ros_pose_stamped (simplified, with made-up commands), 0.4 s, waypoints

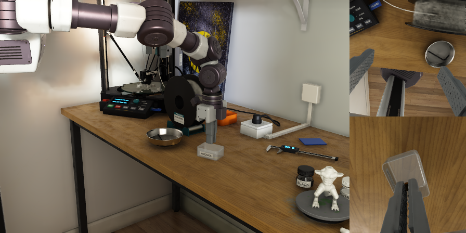R 626 -105 792, 0 0 -100, 78 63 0, 6. L 512 217 1048, 0 0 -100, 28 -96 0, 104. Camera 229 -1234 1252, 23 93 -29, 97 -24 0
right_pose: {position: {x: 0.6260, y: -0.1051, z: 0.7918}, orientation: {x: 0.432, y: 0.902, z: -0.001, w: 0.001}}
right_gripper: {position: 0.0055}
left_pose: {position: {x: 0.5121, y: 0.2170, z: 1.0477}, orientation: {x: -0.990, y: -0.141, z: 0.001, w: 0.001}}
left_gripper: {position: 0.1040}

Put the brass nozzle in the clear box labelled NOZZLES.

right_pose: {position: {x: 0.6250, y: -0.1056, z: 0.7836}, orientation: {x: 0.432, y: 0.902, z: -0.001, w: 0.000}}
right_gripper: {position: 0.0000}
left_pose: {position: {x: 0.5123, y: 0.2171, z: 1.0477}, orientation: {x: -0.990, y: -0.141, z: 0.001, w: 0.001}}
